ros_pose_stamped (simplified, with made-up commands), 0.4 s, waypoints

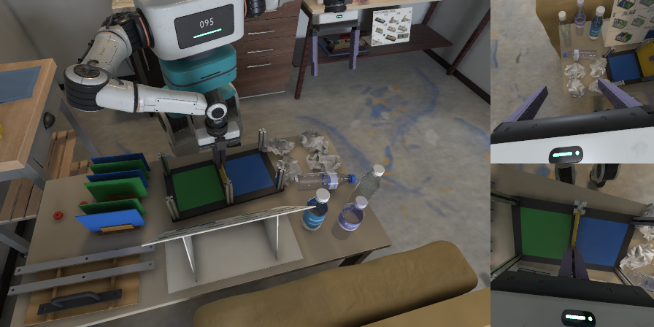R 410 -124 875, 0 0 -100, 25 97 0, 3. L 429 311 1109, 42 -12 -90, -29 -96 0, 128. Base. Camera 939 -373 1616, -52 34 -79, 54 84 1
right_pose: {position: {x: 0.4096, y: -0.1242, z: 0.8751}, orientation: {x: 0.126, y: 0.992, z: 0.000, w: 0.003}}
right_gripper: {position: 0.0029}
left_pose: {position: {x: 0.4293, y: 0.3108, z: 1.1089}, orientation: {x: 0.964, y: -0.145, z: 0.221, w: 0.031}}
left_gripper: {position: 0.1280}
base: {forward: 0.0000, left: 0.0000, turn_left: 0.000}

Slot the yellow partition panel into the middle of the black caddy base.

right_pose: {position: {x: 0.4092, y: -0.1239, z: 0.8656}, orientation: {x: 0.126, y: 0.992, z: 0.000, w: 0.003}}
right_gripper: {position: 0.0001}
left_pose: {position: {x: 0.4291, y: 0.3108, z: 1.1091}, orientation: {x: 0.964, y: -0.145, z: 0.221, w: 0.032}}
base: {forward: 0.0001, left: -0.0001, turn_left: 0.000}
